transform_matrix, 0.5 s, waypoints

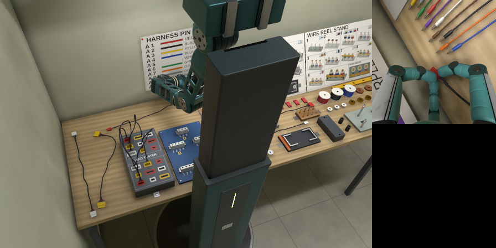R 461 -88 806, 16 -47 -87, -28 82 -50, 8, tips 0 -4 128, 15 9 136, -14 8 136. Base. Camera -630 386 1924, 61 -26 -75, -38 -93 2
matrix: -0.948 -0.276 0.159 0.461 -0.318 0.821 -0.475 -0.088 0.001 -0.501 -0.866 0.806; gripper: 0.008; thumb: 0.000 -0.004 0.128; index: 0.015 0.009 0.136; middle: -0.014 0.008 0.136
base: 0.000 0.000 0.000

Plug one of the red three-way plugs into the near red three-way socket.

matrix: -0.948 -0.275 0.159 0.461 -0.318 0.821 -0.475 -0.088 0.000 -0.500 -0.866 0.850; gripper: 0.000; index: -0.003 -0.001 0.121; middle: 0.004 -0.002 0.121
